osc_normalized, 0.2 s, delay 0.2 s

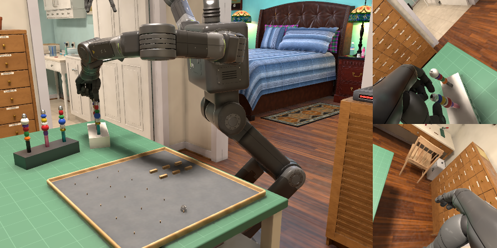R 418 -370 479, 0 0 -100, 100 0 0, 96, tips 15 -12 123, 21 106 124, 4 106 125, -13 107 122, -28 104 102. L 481 47 141, 0 1 -100, -21 98 1, 11, tips 18 -28 106, 17 -66 108, 6 -43 74, -10 -41 66, -21 -39 59. Base. Camera 479 1350 423, -24 -93 -28, -97 26 -1

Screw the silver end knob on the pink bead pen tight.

[0.000, 0.000, 0.000, 0.000, 0.000, 0.000, -1.00, 0.000, 0.000, 0.000, 0.000, 0.000, 0.000, 0.000, 0.000, 0.000, 0.000, 0.000, 0.000, 0.000, 0.000, 0.000, 0.001, 0.003, -0.002, -0.011, 0.006, 0.405, 0.76, 0.000, 0.000, 0.000, 0.000, 0.000, 0.000, 0.000, 0.000, 0.000, 0.000, 0.000, 0.000, 0.000, 0.000, 0.000, 0.000, 0.000, 0.000]
